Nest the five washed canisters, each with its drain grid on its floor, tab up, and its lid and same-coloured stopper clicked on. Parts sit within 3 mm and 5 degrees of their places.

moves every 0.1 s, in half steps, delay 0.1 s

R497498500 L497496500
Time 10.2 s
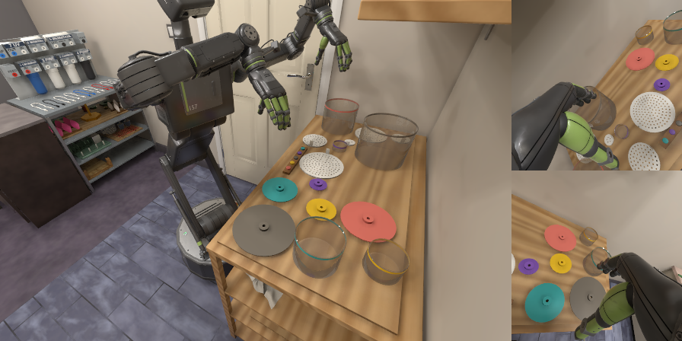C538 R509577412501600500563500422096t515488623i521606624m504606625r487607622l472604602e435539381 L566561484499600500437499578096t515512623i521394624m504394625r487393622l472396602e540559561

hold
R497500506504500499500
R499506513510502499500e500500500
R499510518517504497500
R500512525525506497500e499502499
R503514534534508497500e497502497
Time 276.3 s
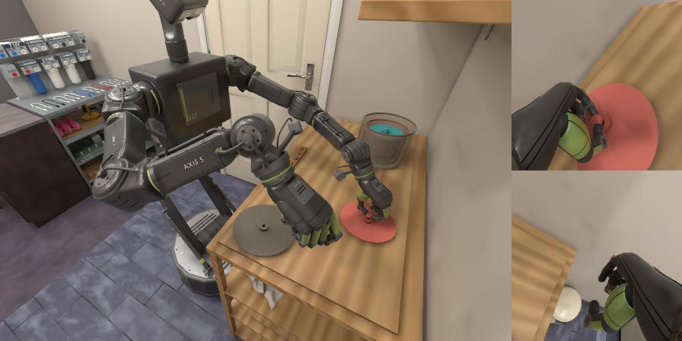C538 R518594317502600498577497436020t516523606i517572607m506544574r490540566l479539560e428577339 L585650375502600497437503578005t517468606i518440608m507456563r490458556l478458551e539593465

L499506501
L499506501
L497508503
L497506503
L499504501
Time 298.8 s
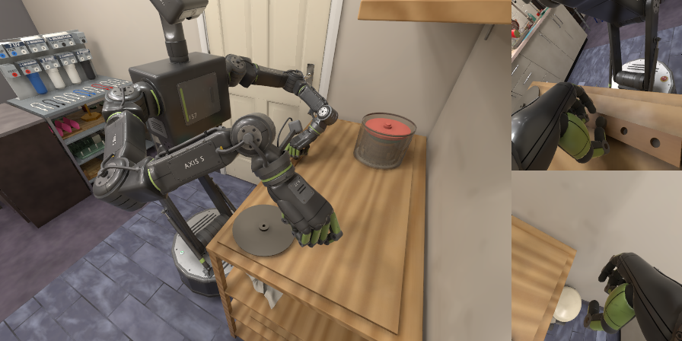C538 R518594317502600498577497436020t516523606i517572607m506544574r490540566l479539560e428577339 L538651462496600499597504525014t517474606i517433607m507456574r490460566l479461560e539590533

L499510499
L499510499
L497510500
L497508500
L497498500
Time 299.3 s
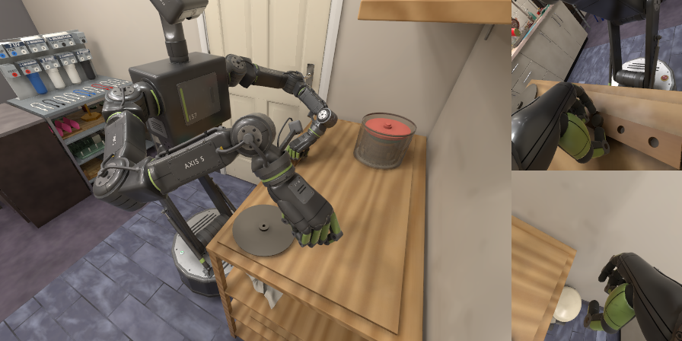C538 R518594317502600498577497436020t516523606i517572607m506544574r490540566l479539560e428577339 L538654462496600499596504526014t517474606i517433607m507456574r490460566l479461560e539591532

hold
hold
L499498501
hold
Lt499500501
hold
hold
L499498501
hold
hold
Lt500501500
hold
hold
L499500501t501501500
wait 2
Lt501499501i500502501
Lt500496501i500504501
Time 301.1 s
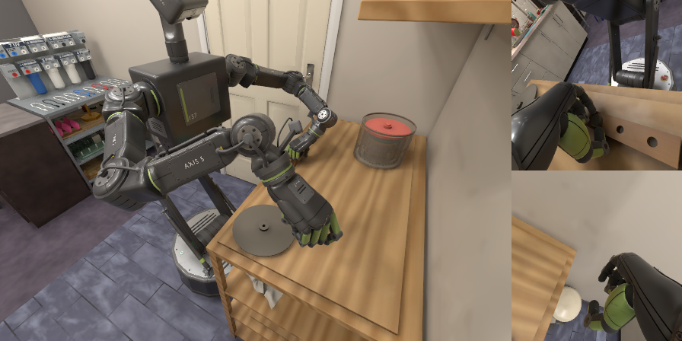C538 R518594317502600498577497436020t516523606i517572607m506544574r490540566l479539560e428577339 L538654462496600499597504526014t517474606i517433607m507456574r490460566l479461560e538591533

Li500505500
Lt501496500i501505500
Li501505500
Li501505500
Lt500502499i500501499
Lt500498498i500503498m500500498r500500498l500500498
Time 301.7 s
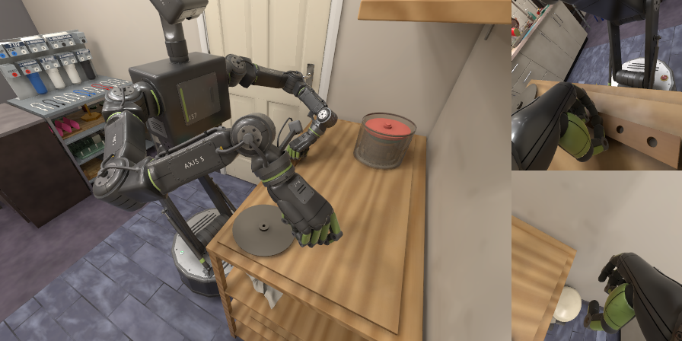C538 R518594317502600498577497436020t516523606i517572607m506544574r490540566l479539560e428577339 L538654462496600499596504526007t518470607i518439608m507456574r490460566l479461560e538591533

Lt500494497i501506496m500500497r500500497l501500497
Lt500493498i501507497m500500497r500500497
Lt501493497i502509496m500500497r500500497l501499497
Lm500500497r500500497
Lm500500497r500500497l501500498
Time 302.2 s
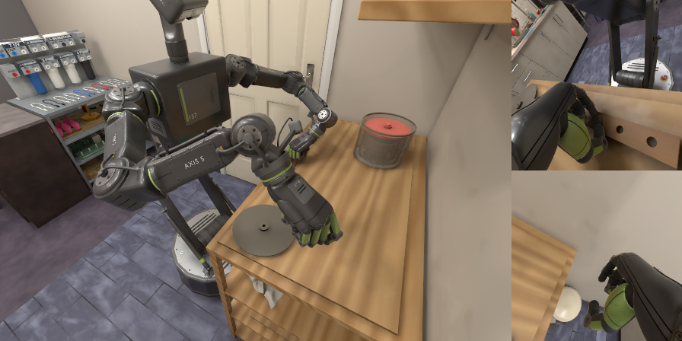C538 R518594317502600498577497436020t516523606i517572607m506544574r490540566l479539560e428577339 L538654462496600499596504526006t518469606i518439608m507456571r490460563l479461557e538591533

Lt500493497m500500497r500500497l500500498
hold
Lm500500497r500499497l500500498
L497494500
L497484500m500500497l500499498
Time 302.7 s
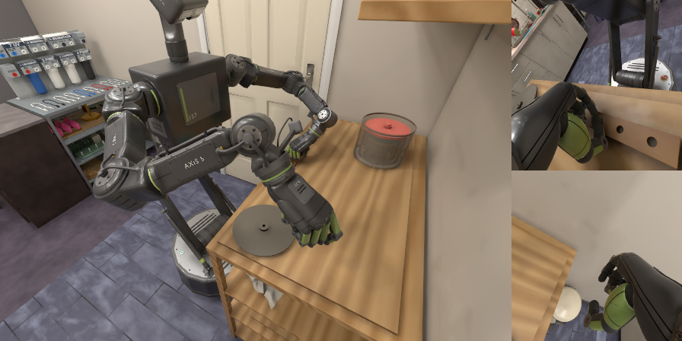C538 R518594317502600498577497436020t516523606i517572607m506544574r490540566l479539560e428577339 L538654462496600499596504526006t518469606i519439608m507456566r490460559l479460554e538591533

L493470490
L487458473m500499498r500499499
L476462448500498500500
L464470421r499499499l500499499
L458480404500496500500
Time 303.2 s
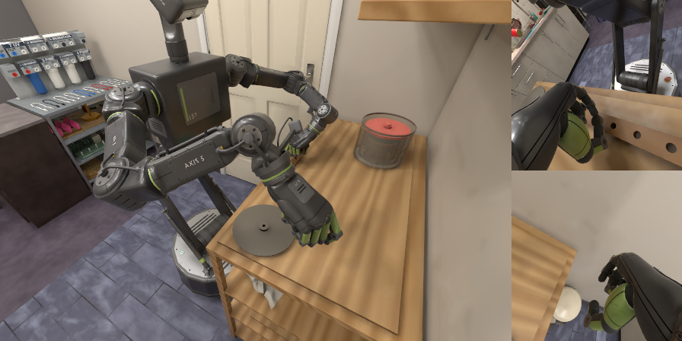C538 R518594317502600498577497436020t516523606i517572607m506544574r490540566l479539560e428577339 L536647456496600499596504527006t518469607i519439608m507455563r490459557l478459552e540591530

L458486401500494500500
L457490402500494500500r500499499e514520418
L457490402499496499500
L457492402499494499500
L455494401499494499500
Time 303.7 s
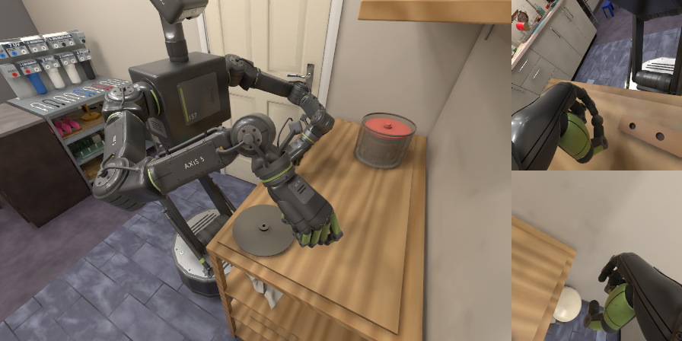C538 R518594317502600498577497436020t516523606i517572607m506544574r490540566l479539560e428577339 L525644430497600499595503530007t518469607i519439608m507455563r490458556l478458551e544597508

L458492401499494499500
L458492401500494500500
L457492402499494501500
L457492402497494500500e483498407
L458492404499494499500e478492407
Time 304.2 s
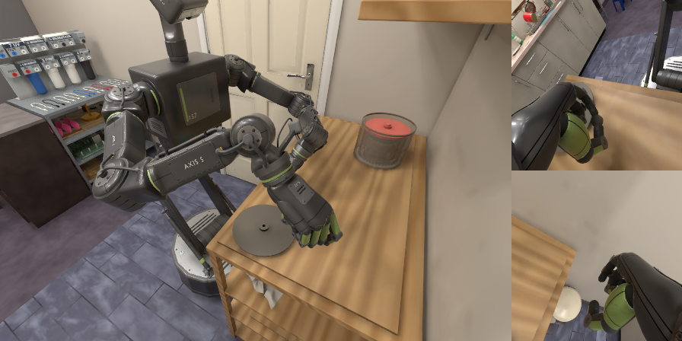C538 R518594317502600498577497436020t516523606i517572607m506544574r490540566l479539560e428577339 L513642403496600500593504535007t518469607i519439608m507455563r490457556l478458551e542601483

L458494404499496499500e469492404
L458498404497496500500e462492408
L459504405497496500500
L465514419499496499500
L475526443
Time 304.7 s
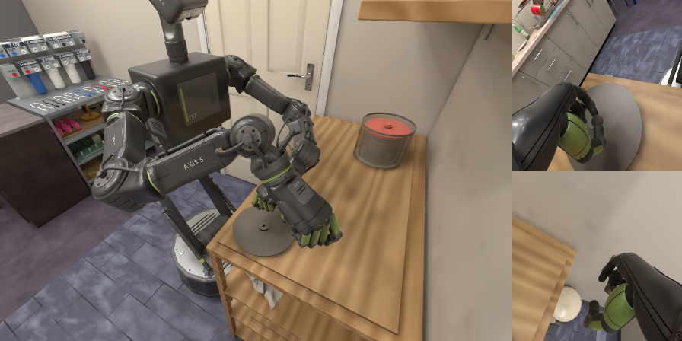C538 R518594317502600498577497436020t516523606i517572607m506544574r490540566l479539560e428577339 L502642377497600499592504539007t518469607i519439608m507455563r490457556l478458551e533599458

L487522470
L496508493
L500500503
hold
hold
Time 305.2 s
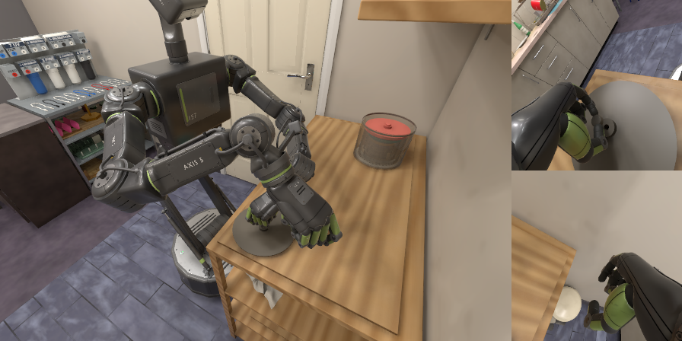C538 R518594317502600498577497436020t516523606i517572607m506544574r490540566l479539560e428577339 L498646368497600499592503540007t518469607i519439608m507455563r490457556l478458551e527599450

hold
L500496503
L501496504
hold
hold
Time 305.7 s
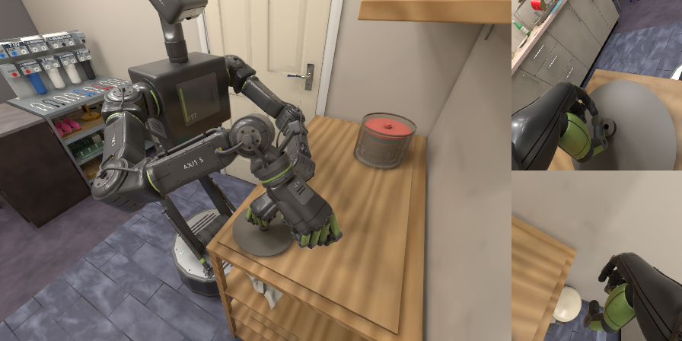C538 R518594317502600498577497436020t516523606i517572607m506544574r490540566l479539560e428577339 L498646368497600499592503540007t518469607i519439608m507455563r490457556l478458551e527599450

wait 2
L501502504
L503504506
L504506507
L504506507
L503506506
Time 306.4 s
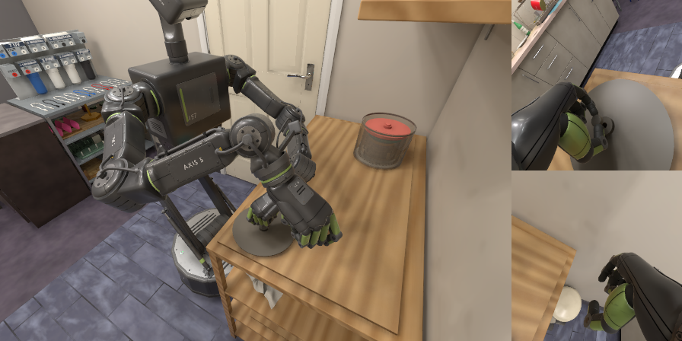C538 R518594317502600498577497436020t516523606i517572607m506544574r490540566l479539560e428577339 L499647369497600499592503540007t518469607i519439608m507455563r490457556l478458551e527600451

L503506503
L501506501
L499506499
L499504499
L497504500
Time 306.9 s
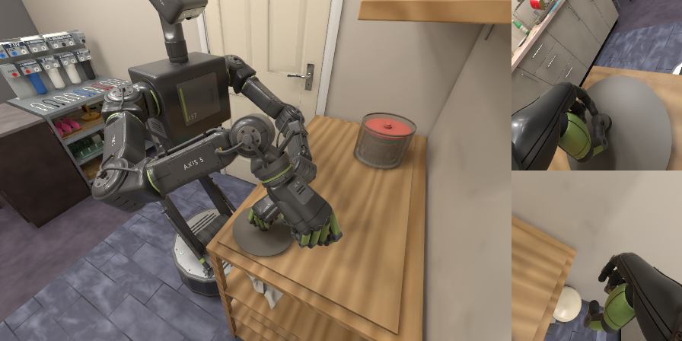C538 R518594317502600498577497436020t516523606i517572607m506544574r490540566l479539560e428577339 L499650369497600499592503540007t518469607i519439608m507455563r490457556l478458551e526600451

L499504501
L500504503
L500506503
L499508501
L499508501
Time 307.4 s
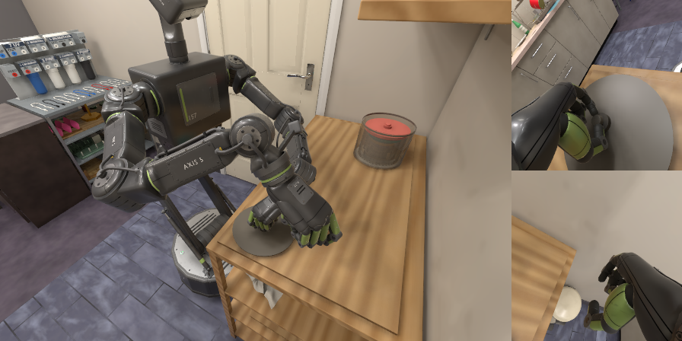C538 R518594317502600498577497436020t516523606i517572607m506544574r490540566l479539560e428577339 L499651369497600499592503540007t518469607i519439608m507455563r490457556l478458551e526601451

L500504503
L500498503
hold
hold
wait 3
L500494503t501495498i500507497
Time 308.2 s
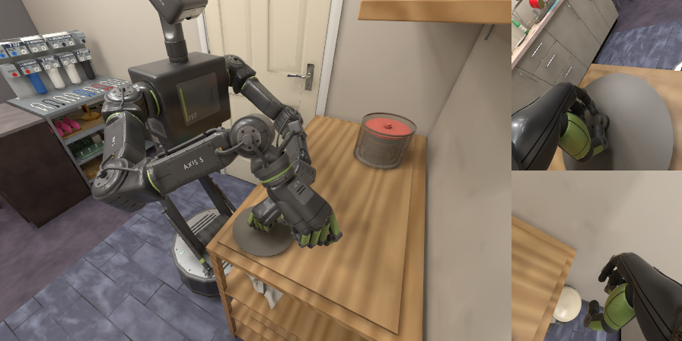C538 R518594317502600498577497436020t516523606i517572607m506544574r490540566l479539560e428577339 L499652368497600499592503540007t518469606i519439608m507455563r490457556l478458551e525601450

L500490503t500499499i500502499
L500484503t500501500i500499500
L499480504t500503500i501497500
L499486504
Lt500502500
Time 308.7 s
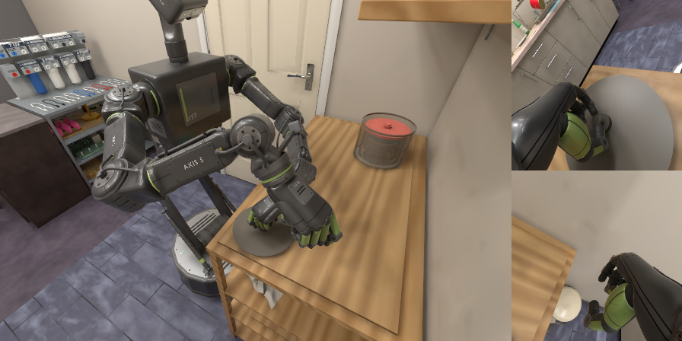C538 R518594317502600498577497436020t516523606i517572607m506544574r490540566l479539560e428577339 L499650369497600498592503540008t518470607i518437608m507455563r490457556l478458551e526601451

Lt499499500i499499500m500501505r500502503l500501501
Lm500501506r500502506l501502505
Lt500495500i500506500m500501510r500502510l501502509
Lt500495500
Li500506500
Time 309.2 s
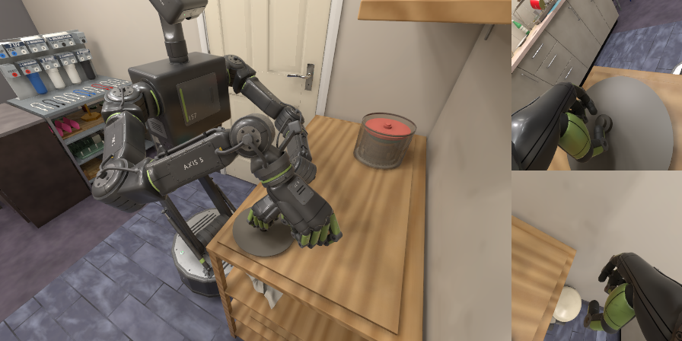C538 R518594317502600498577497436020t516523606i517572607m506544574r490540566l479539560e428577339 L499649369497600499592503540008t517470607i518437608m507457569r490460562l479461556e526600451

Li500506500l500500501
Lt500499500i501506500
Lt500498500i501506499
Lt500497500
Lt500496499
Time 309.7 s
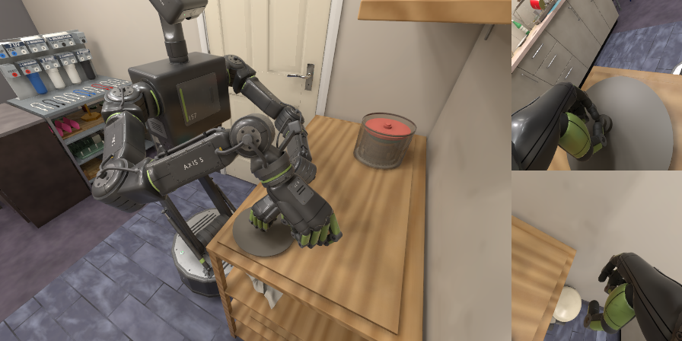C538 R518594317502600498577497436020t516523606i517572607m506544574r490540566l479539560e428577339 L499649369497600499592503540000t517465607i519447608m507457574r490460566l479461560e526600451

Lt500496500
Lt500496500
Lt500496500
L500510503t500499499i500502499
L500526503t501498498i501503498m500500498r500500498l500500498
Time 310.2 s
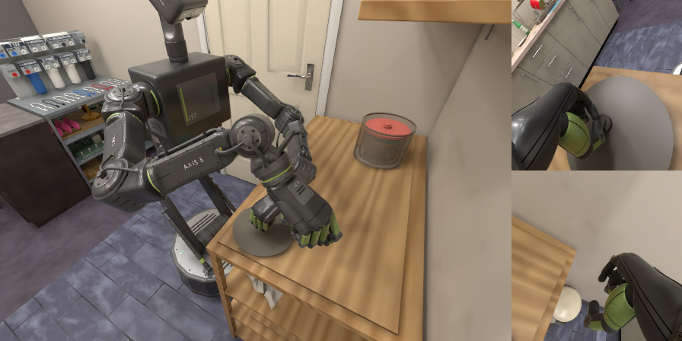C538 R518594317502600498577497436020t516523606i517572607m506544574r490540566l479539560e428577339 L499649369497600499592503540000t517460607i519448608m507457574r490460566l478461560e526600451

L499534501m500500497r500500497
L501540504t501495498i501506498r500500497l501500497
L501540507t501491497i501508497m500500497r500500497
L503538506m500500497r500500497l501499498
L503528506m500500497r500500497l501499498
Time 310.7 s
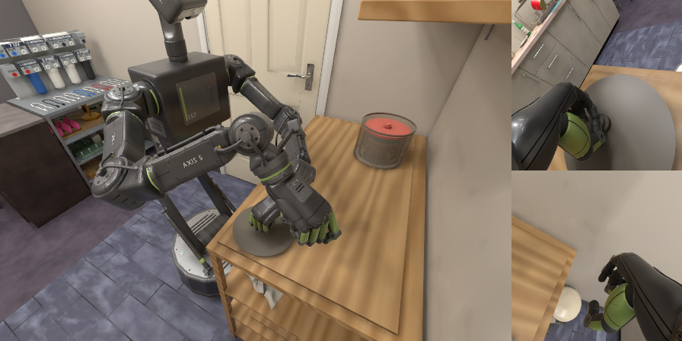C538 R518594317503600498577496436020t516523606i517572607m506544574r490540566l479539560e428577339 L499651368497600497592504540000t517461603i520450604m507457570r490460563l479461557e525602450

L503516506m500500497r500500497l500500498
L503506506m500500497l500500498
L503498506m500500497r500499497l500500498
L503496506m500500497l500499498
Lm500499498l500499498
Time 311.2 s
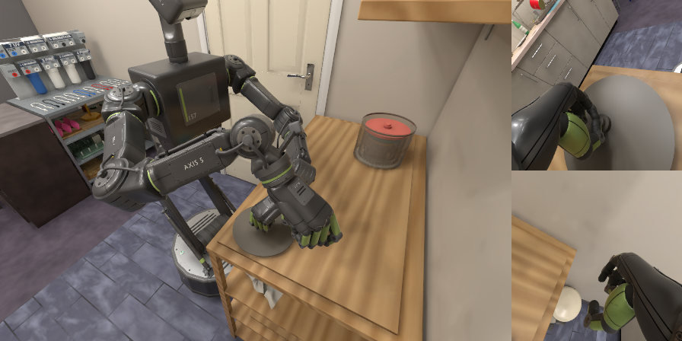C538 R518594317502600498577497436020t516523606i517572607m506544574r490540566l479539560e429577339 L499651368497600499592503540000t517460605i520450606m507456566r490460559l479460554e525601450

Lm500499498r500499499
Lm500499499l500499499
hold
L500496503t501498498i500501498m500500502r500500501l500500501
L500494503t500508501i498489501m500501504r500501504l500501503
L500492503t499515500i497480501m499501509r500501508l501503506
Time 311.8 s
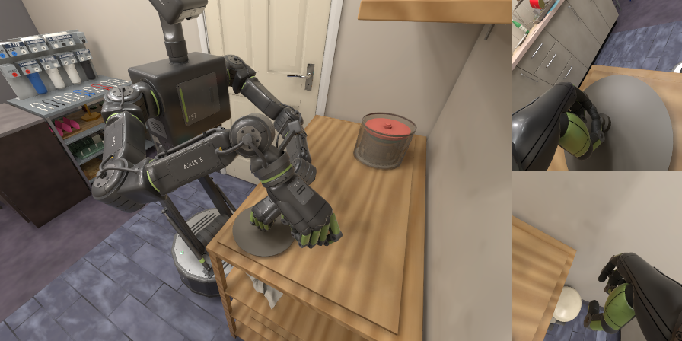C538 R518594317502600498577497436020t516523606i517572607m506544574r490540566l479539560e428577339 L499651369497600499592503540000t517460605i519449607m507455564r490459557l478459552e525601450

Lt499517502i497481501m499501505l501502506
Li499489500m500500506
L499498501t500505500m500500504r500500502
L499502501l500500501
L497506503l500500501
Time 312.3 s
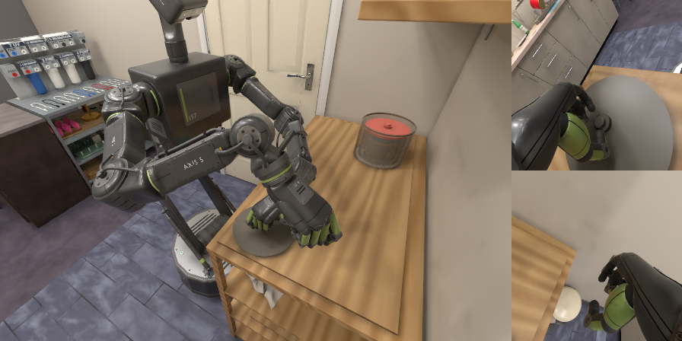C538 R518594317502600498577497436020t516523606i517572607m506544574r490540566l479539560e428577339 L499650368497600499592503540020t517477607i517429608m506457574r490460565l479461559e526601451

L499512504
L500514503
L500514503
L500512503
L500508503
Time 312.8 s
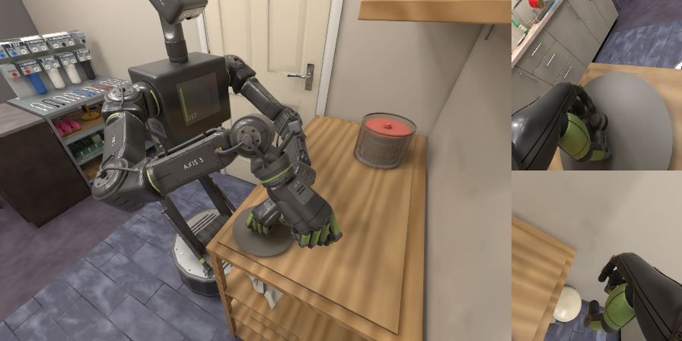C538 R518594317502600498577497436020t516523606i517572607m506544574r490540566l479539560e428577339 L499654369497600499592503540020t517478606i517429608m506457574r490460566l479461559e525602450

hold
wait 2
Lt500495500i500505500
hold
Lt501496500i501505500
Lt500500499i500502499
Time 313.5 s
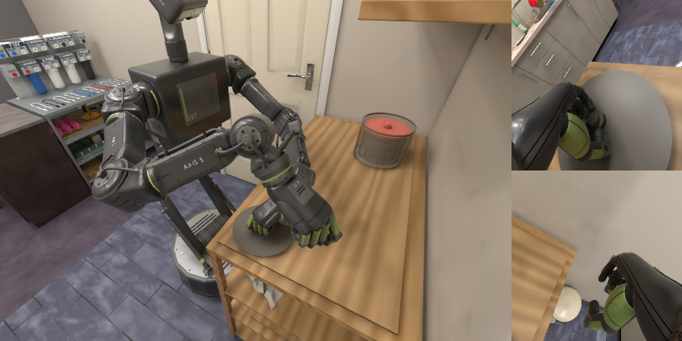C538 R518594317502600498577497436020t516523606i517572607m506544574r490540566l479539560e428577339 L499655369497600499592503540016t517475606i517432608m506457574r490460566l479461559e524603450

Lt500496498i501506497m500500498r500500498l500500498
Lt501491496i502510495m500500497r500500497l501500497
Lt501489496i502511495m500500497
Lt501488496i502512495m500500497r500500497l501499497
Lt501488496m500500497r500500497
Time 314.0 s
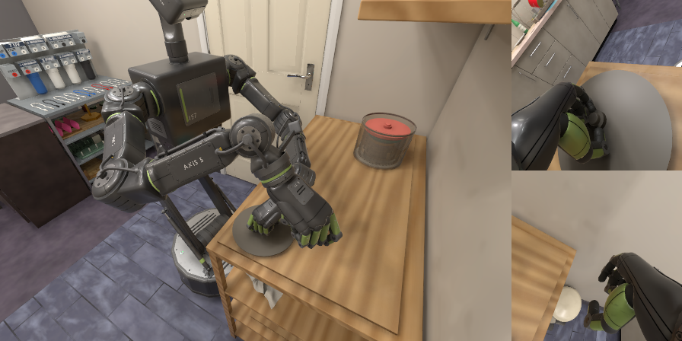C538 R518594317502600498577497436020t516523606i517572607m506544574r490540566l479539560e428577339 L499655368497600499592503540014t517474606i518433607m506457571r490460563l479461557e524603450

Lm500500497l500500498
Lt501492497i501509497m500500497r500500497l500500498
L501482504499498501500t501495498i501506498m500500497l500500498
L504452507499494501500m500500497r499499497l500499498
L515426518500488500500m500500497l500499498e535474524
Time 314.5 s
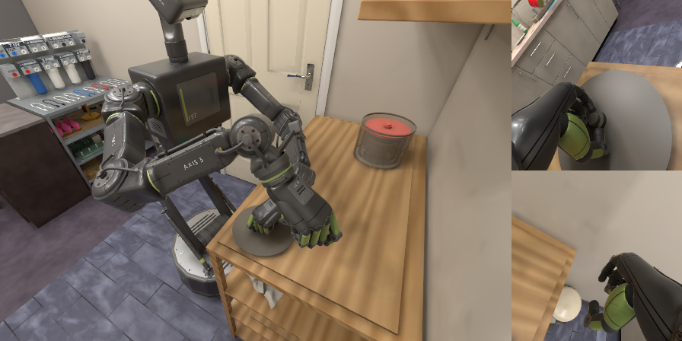C538 R518594317502600498577497436020t516523606i517572607m506544574r490540566l479539560e428577339 L499654369497600498591503541014t516474606i517433608m506457567r491460559l479460553e525603451

L534414534500482500500e549468541
L552420550500476500500t501494498i501507498m500499498r500499499l500499499e554474560
L563432561500472503500t501492497i501508497e552478572
L570446568500472503500t501491496i502509496m500499499r500498499e545484579
L578454570500470500500t501490496i502511496
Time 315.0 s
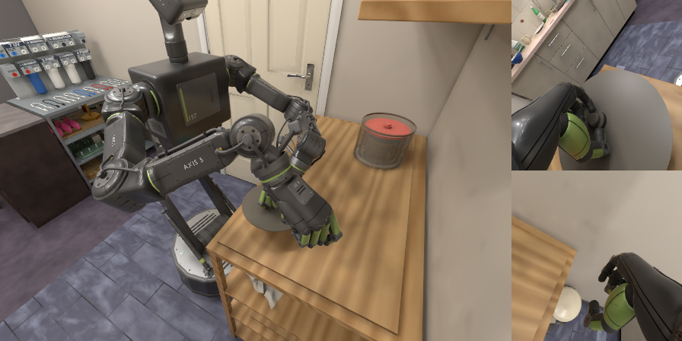C538 R518594317502600498577497436020t516523606i517572607m506544574r490540566l479539560e428577339 L510635378497600498582503557015t517474607i517433608m506456563r490459557l478459551e537596464

L579462571500468500500t501488495i502512495
L578468572500464500500
L576470571501464501500
L576470571501464501500
L573470568500464500500
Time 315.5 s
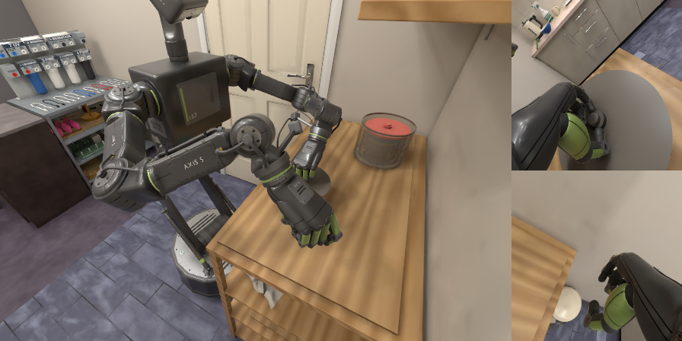C538 R518594317502600498577497436020t516523606i517572607m506544574r490540566l479539560e428577339 L531625396498600497561504579015t516474607i517433608m506455563r490457556l478459551e546593488

L572470567500464500500e508476576
L569470564500464500500
L568470562500462500500
L568472562500462500500
L568472562500464500500
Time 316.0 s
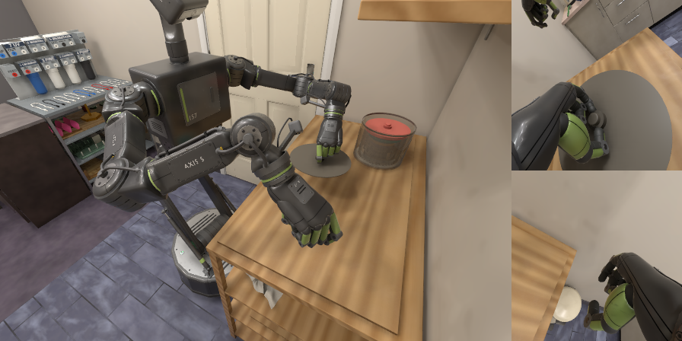C538 R518594317502600498577497436020t516523606i517572607m506544574r490540566l479539560e428577339 L551618413499600496531504595015t516474607i517433608m506455563r490457556l478459551e547588509

L568472562501464499500
L566472561501464499500
L568472560500462500500
L566472561500462500500
L568472562500464500500
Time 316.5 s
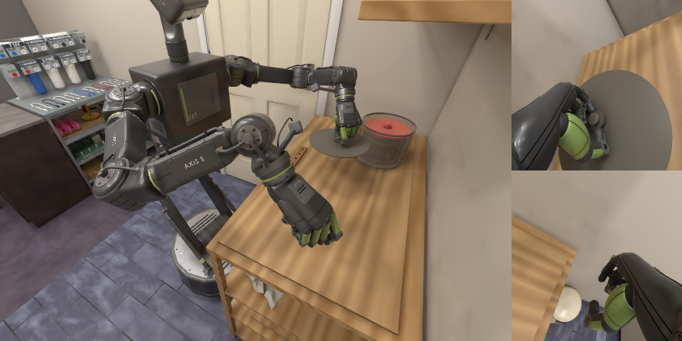C538 R518594317502600498577497436020t516523606i517572607m506544574r490540566l479539560e428577339 L570611430500600496497504600015t516474607i517433608m506455563r490457556l478459551e545583523

L569470564500464500500e491476531
L569470564500462500500e491476528
L570468565500462500500
L573468565501464499500
L575468567501464499500
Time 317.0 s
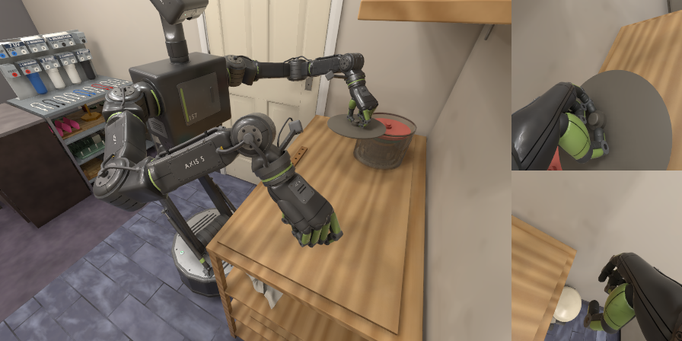C538 R518594317502600498577497436020t516523606i517572607m506544574r490540566l479539560e428577339 L590604446501600496463504593015t516474607i517433608m506455563r490457556l478459551e542577532

L575468570500464500500
L576466571499466499500
L576472571501468499500
L578480570501470499500
L576496568501472499500
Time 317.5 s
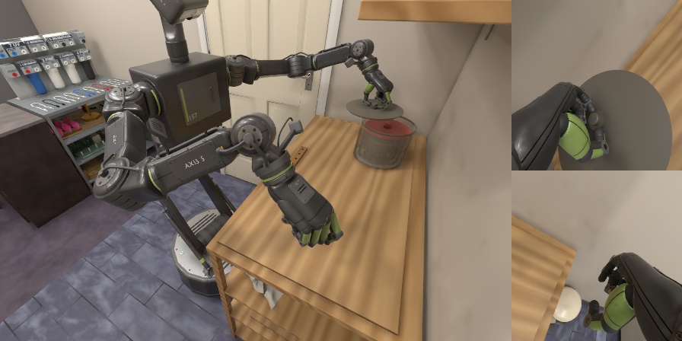C538 R518594317502600498577497436020t516523606i517572607m506544574r490540566l479539560e428577339 L612597465502600497435504576015t516474607i517433608m506455563r490457556l478459551e542574533

L572518564501474499500
L556540551499478499500e504504490
L532556530500484497500e497508503
L511548514501490499500e496512504
L500522503
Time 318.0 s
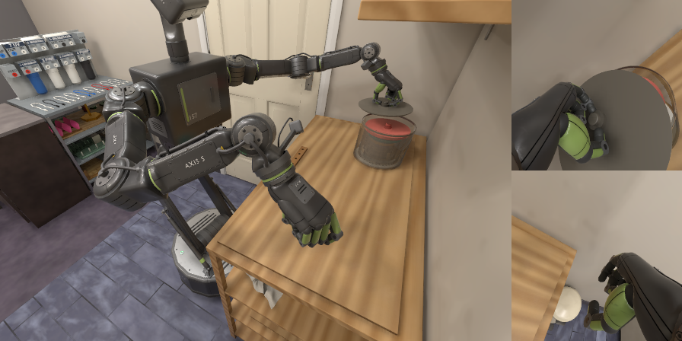C538 R518594317502600498577497436020t516523606i517572607m506544574r490540566l479539560e428577339 L629604480503600497420504560015t516474607i517433608m506455563r490457556l478459551e544574530

hold
hold
Lt503487495
hold
hold
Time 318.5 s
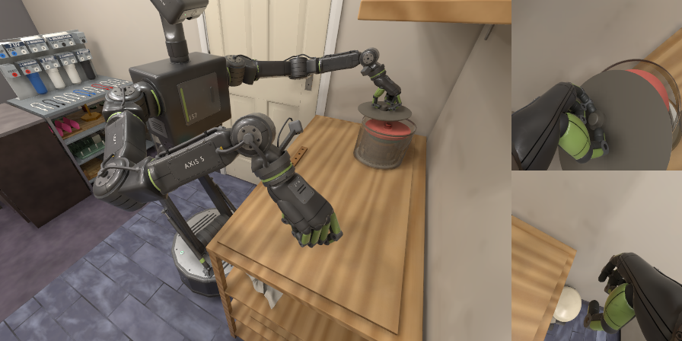C538 R518594317502600498577497436020t516523606i517572607m506544574r490540566l479539560e428577339 L629607480503600498419504559015t516474607i517433608m506455563r490457556l478459551e543575531

L494496497
hold
hold
hold
L499500479
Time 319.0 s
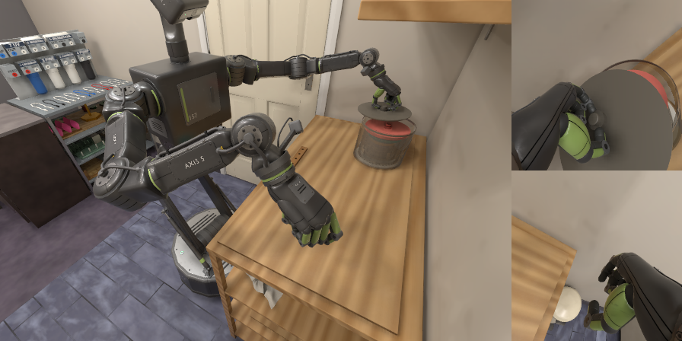C538 R518594317502600498577497436020t516523606i517572607m506544574r490540566l479539560e428577339 L629607480503600498419504559015t517474607i517433608m506455563r490457556l478459551e543575531

L502502456
L503506443
L503506446
L502512462
L499518479
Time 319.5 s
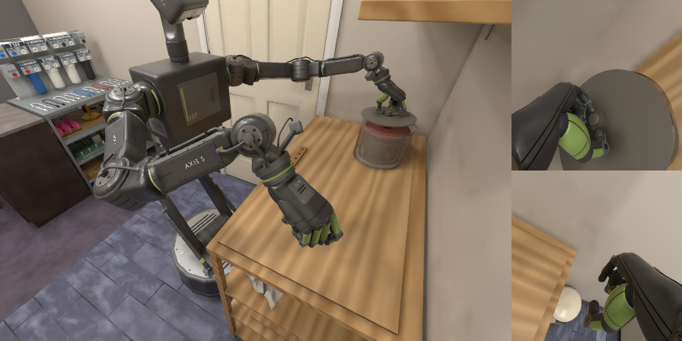C538 R518594317502600498577497436020t516523606i517572607m506544574r490540566l479539560e428577339 L630609469503600498419503559015t517474607i517433608m506455563r490457556l478459551e546576524

L497520492
L497514497
L497508500
hold
hold
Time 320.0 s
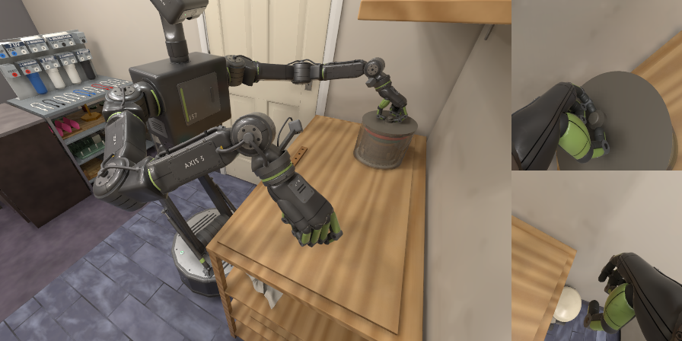C538 R518594317502600498577497436020t516523606i517572607m506544574r490540566l479539560e428577339 L630613466503600498419504559015t517474606i517433608m506455563r490457556l478459551e546578522

hold
L497510500
L497524500
L497536500
L497544500t501489497
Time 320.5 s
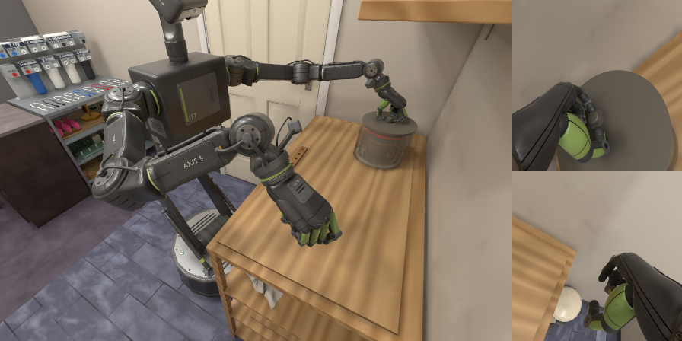C538 R518594317503600498577497436020t516523606i517572607m506544574r490540566l479539560e428577339 L630614467504600497419505559015t517473605i517432608m506455563r490457556l478459551e546579522

L499544501501500501500
L500542500
L500532500
L499520501
L499508501
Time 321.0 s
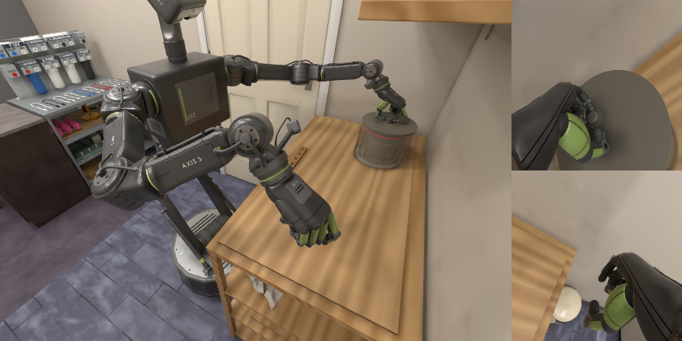C538 R518594317503600498577497436020t516523606i517572607m506544574r490540566l479539560e429577339 L630615467504600497419505558015t517473604i517432607m506455563r490457556l478459551e546579522

L499498501
L497498500
L497498500
hold
hold
